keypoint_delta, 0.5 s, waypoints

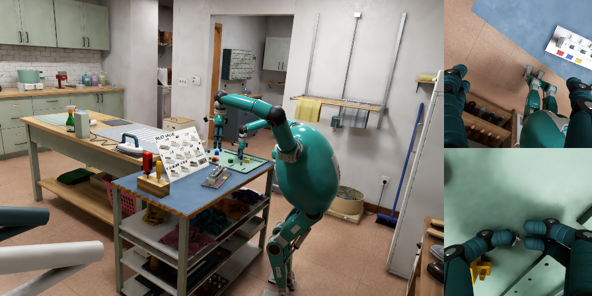R 200 772 2245, 0 100 0, -3 0 100, 13, tips 0 -15 129, 12 15 130, -12 14 130. L 10 441 1535, 0 100 1, 3 -1 100, 126, tips 0 75 145, 12 -74 147, -12 -74 147. Base. Camera 1597, 2 29 96, 100 -7 0

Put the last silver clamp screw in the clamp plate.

R500504500501499504501499494t500504501i500496501m500497501 L500500500 B500500500
